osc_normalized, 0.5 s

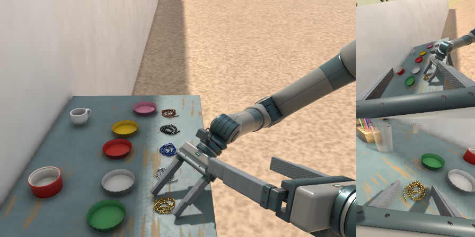R 710 20 839, 65 52 -56, 63 -78 0, 90. L 558 231 1136, 52 -81 -27, -84 -43 -32, 128. Camera 671 634 1472, 1 -86 -52, -100 0 -1

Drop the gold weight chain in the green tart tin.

[-0.001, -0.002, -0.012, -0.003, -0.003, -0.001, 0.22, 0.000, 0.000, 0.000, 0.000, 0.000, 0.000, -1.00]
